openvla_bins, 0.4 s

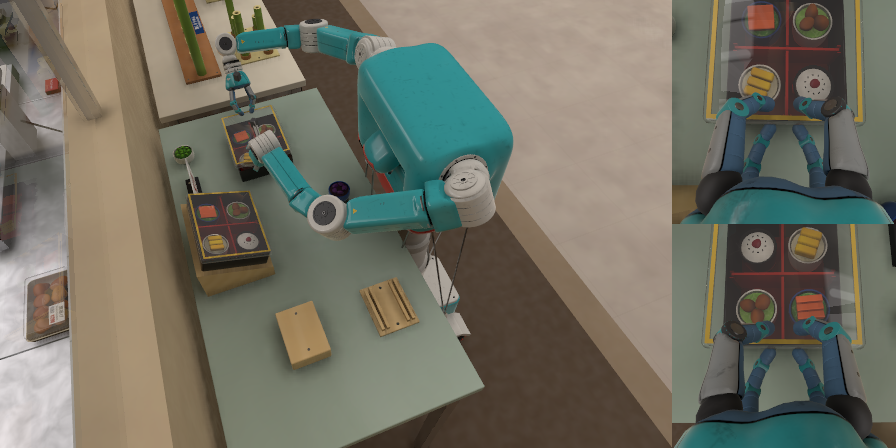R -302 -380 1540, 25 93 27, -83 7 55, 33, tips 0 -23 123, 23 0 123, 0 23 123, -23 0 123. L -226 -209 1417, -19 -2 98, 44 -90 6, 32, tips 0 23 123, 23 0 123, 0 -23 124, -23 0 124. Base. Camera 1107, -3 -58 -81

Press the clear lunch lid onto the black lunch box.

128 132 134 127 129 127 37 128 128 128 128 128 128 128 128 128 127 128 127 130 131 132 126 128 127 35 128 128 128 128 128 128 128 127 127 128 128 128 128 128 128
